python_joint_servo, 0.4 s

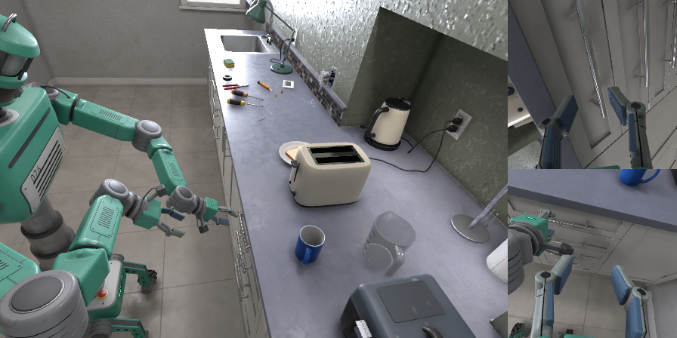R joints 103 43 70 137 38 83 103, 489 -191 1000, 77 0 -64, 0 -100 0, 50. L joints 68 -1 89 70 13 71 -3, 663 -60 849, 82 0 -57, -57 0 -82, 42. Torso joints 319. Base. Camera 547 -754 1701, 20 74 -65, 98 -19 8
right.servo_j([1.794, 0.749, 1.229, 2.394, 0.656, 1.455, 1.793])
right.gripper.move(0.050)
left.servo_j([1.182, -0.019, 1.553, 1.225, 0.226, 1.247, -0.055])
left.gripper.move(0.042)
torso.move(0.319)
base.move(0.000, 0.000, 0.000)

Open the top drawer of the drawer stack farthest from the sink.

left.servo_j([1.163, -0.079, 1.542, 1.037, 0.225, 1.123, -0.060])
left.gripper.move(0.037)
